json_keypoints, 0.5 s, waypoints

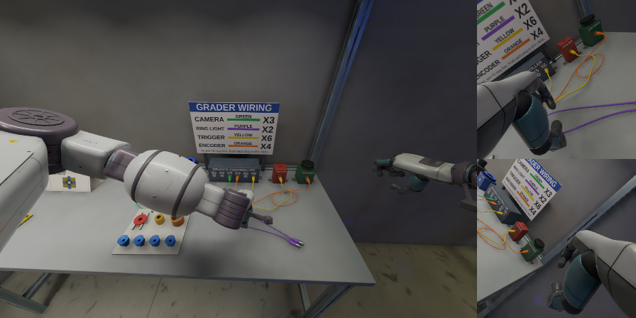R 628 -502 1101, 41 -1 -91, 81 47 36, 16, tips 24 32 133, 26 84 135, 9 54 93. L 579 -13 941, 8 -5 -100, -99 13 -8, 15, tips 24 -34 133, 26 -83 135, 8 -54 93. Base. Camera 187 4 1491, 82 3 -57, 4 -100 0
{"right": {"points": [578.8, -501.1, 1210.9, 612.9, -510.4, 1094.7, 642.3, -493.4, 1107.7], "thumb": [24.1, 32.2, 132.9], "index": [25.5, 83.9, 135.4], "middle": [8.5, 54.2, 92.9]}, "left": {"points": [569.6, -7.4, 1060.9, 561.8, -10.7, 939.9, 595.9, -15.0, 942.8], "thumb": [24.1, -33.6, 133.3], "index": [25.6, -82.7, 135.0], "middle": [8.4, -54.2, 92.6]}, "base": [0.0, 0.0, 0.000]}

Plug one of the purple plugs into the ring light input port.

{"right": {"points": [579.0, -501.4, 1210.9, 613.1, -510.7, 1094.8, 642.5, -493.7, 1107.7], "thumb": [24.2, 32.2, 132.8], "index": [25.0, 84.0, 135.3], "middle": [8.5, 54.0, 92.7]}, "left": {"points": [561.7, -21.2, 996.0, 547.0, -18.5, 875.7, 580.6, -27.1, 876.4], "thumb": [23.8, -33.0, 132.9], "index": [25.2, -83.2, 135.1], "middle": [8.4, -54.3, 92.7]}}
